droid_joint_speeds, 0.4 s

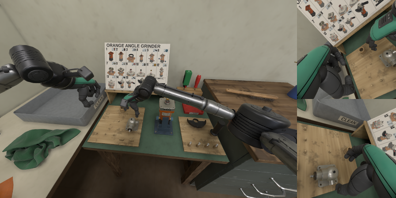R joints 79 20 -76 92 59 -63 22, 521 90 124, 0 -1 -100, 65 76 -1, 68, tips 15 8 124, 23 91 126, 6 91 125, -11 40 66, -22 39 59. L joints 67 70 -44 129 64 -84 46, 470 226 242, 0 0 -100, -100 9 0, 15, tips 17 -26 106, 17 -69 107, 6 -44 74, -10 -40 66, -21 -39 59. Torso joints 228. Base. Head 0 31. Camera 153 0 518, 77 0 -64, 0 -100 0

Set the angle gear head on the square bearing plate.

[-0.12, -0.06, -0.10, -0.08, -0.23, 0.12, 0.16, 0.31, 0.000, -0.013, 0.000, 0.000, -0.005, 0.000, 0.001, -0.006, 0.000, 0.002, 0.000, 0.003, 0.000, 0.000, 0.000, 0.00, 0.00, 0.00, 0.00, 0.00, 0.00, 0.00, 0.83, 0.000, 0.000, 0.000, 0.000, 0.000, 0.000, 0.000, 0.000, 0.000, 0.000, 0.000, 0.000, 0.000, 0.000, 0.000, -0.001, 0.000, 0.000, 0.000, 0.00, 0.00]
